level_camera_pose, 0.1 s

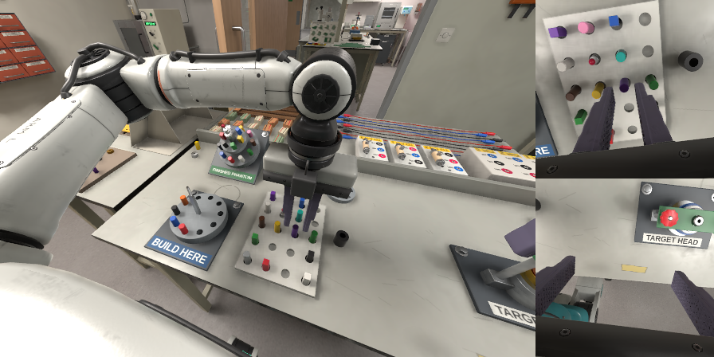R 340 179 68, 0 100 0, 93 0 -36, 128. L 61 316 209, 0 100 0, 95 0 -31, 27. Base. Head 21 43. Camera 382, 0 68 73, 100 0 0
R585545267500600500593500464128 L515579302500600500595500469027 B500500500 E500500

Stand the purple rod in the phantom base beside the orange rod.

L515580302500600500595500469027
